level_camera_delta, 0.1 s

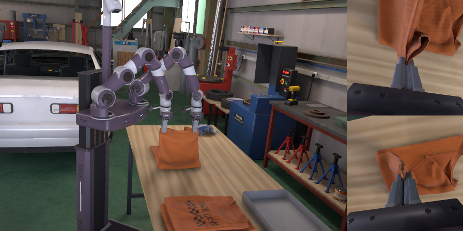R -15 623 1881, 0 100 0, -23 0 97, 7. L 175 622 1919, 0 100 0, -22 0 97, 5. Base. Camera 1654, 2 27 96, 100 -7 0

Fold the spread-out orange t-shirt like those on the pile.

R502500492500500500497 L502501493500500500499 B496505500
